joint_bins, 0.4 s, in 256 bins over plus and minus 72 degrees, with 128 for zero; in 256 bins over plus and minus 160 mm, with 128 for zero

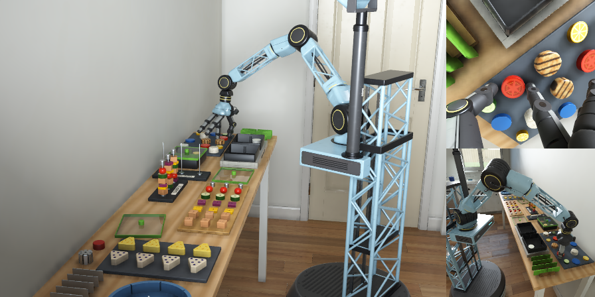R joints 27 47 36 89 -22 51 -66, 806 -3 921, 3 14 -99, 18 97 14, 57, tips 0 -59 176, 30 126 155, 0 22 191, -30 126 155. Torso joints 477. Base. Camera -1099 2315 1688, 61 -75 -27, -77 -63 0

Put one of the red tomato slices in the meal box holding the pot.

128 128 128 128 128 128 128 75 128 139 128 128 128 128 128 128 128 128 128 128 128 128 128 128
